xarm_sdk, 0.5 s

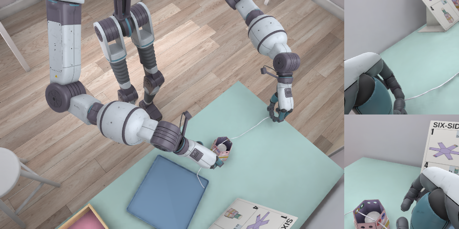R 709 -104 915, -3 49 -87, 99 15 5, 4, tips 24 40 133, 27 76 135, 9 54 93. L 725 277 831, 9 -24 -97, -92 34 -18, 0, tips 24 -49 134, 28 -64 136, 9 -56 78. Base. Camera 880 -490 1932, -34 32 -88, 60 80 6
right.set_servo_cartesian([708.8, -103.5, 914.6, 176.4, -29.5, 100.2])
right.set_gripper_position(31)
right.move_thumb(24.4, 40.2, 133.3)
right.move_index(26.7, 75.9, 135.2)
right.move_middle(8.8, 54.0, 92.8)
left.set_servo_cartesian([724.9, 276.6, 831.4, -169.6, -11.1, -112.4])
left.set_gripper_position(0)
left.move_thumb(24.1, -49.2, 133.6)
left.move_index(27.9, -64.0, 135.6)
left.move_middle(8.8, -56.2, 78.2)
base.move(0.0, 0.0, 0.0)

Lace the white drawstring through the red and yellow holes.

right.set_servo_cartesian([708.8, -103.2, 914.5, 176.4, -29.5, 100.4])
right.set_gripper_position(34)
right.move_thumb(24.5, 40.3, 133.3)
right.move_index(26.8, 76.2, 135.2)
right.move_middle(8.8, 54.0, 92.9)
left.set_servo_cartesian([728.3, 280.1, 830.4, -170.1, -9.6, -115.5])
left.move_thumb(25.2, -58.9, 128.4)
left.move_index(29.8, -54.0, 129.5)
base.move(-0.1, 0.0, 0.0)
